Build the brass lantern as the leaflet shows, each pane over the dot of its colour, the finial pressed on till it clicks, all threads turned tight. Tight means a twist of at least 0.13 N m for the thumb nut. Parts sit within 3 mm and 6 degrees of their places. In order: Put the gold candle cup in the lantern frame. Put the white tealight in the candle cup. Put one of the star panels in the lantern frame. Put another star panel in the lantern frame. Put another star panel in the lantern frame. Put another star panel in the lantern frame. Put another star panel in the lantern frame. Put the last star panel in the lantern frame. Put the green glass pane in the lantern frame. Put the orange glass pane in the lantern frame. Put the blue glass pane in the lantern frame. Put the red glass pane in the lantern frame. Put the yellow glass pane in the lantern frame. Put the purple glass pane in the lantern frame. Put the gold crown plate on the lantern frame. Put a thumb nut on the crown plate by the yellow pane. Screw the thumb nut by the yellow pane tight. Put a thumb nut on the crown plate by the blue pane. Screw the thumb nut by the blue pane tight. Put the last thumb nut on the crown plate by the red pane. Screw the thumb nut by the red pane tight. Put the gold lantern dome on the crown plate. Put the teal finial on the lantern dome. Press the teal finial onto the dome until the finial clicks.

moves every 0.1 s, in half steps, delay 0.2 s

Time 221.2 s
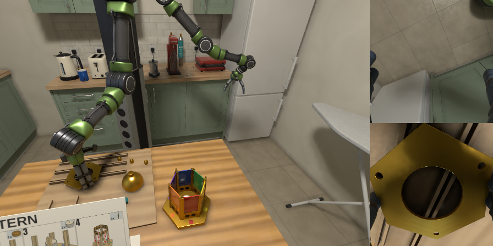C533 R393649378500600501563500422124t500430645i512570646m488571646e428570443 L599632576500600500405500531126t500575645i512426647m488426647e534548571

R552422491448516515500
R586416484428528516500
R617416479424538506500
R635418472430542490500
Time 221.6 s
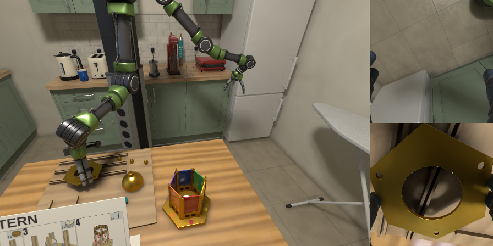C533 R399640375493598480558487419124t500430645i512570646m488571646e432573456 L599632575500600500405500531126t500575645i512426647m488426647e534548571

R643422466443542473500
R645430460457540459500
R647434456471540451500
R649436456481540444500
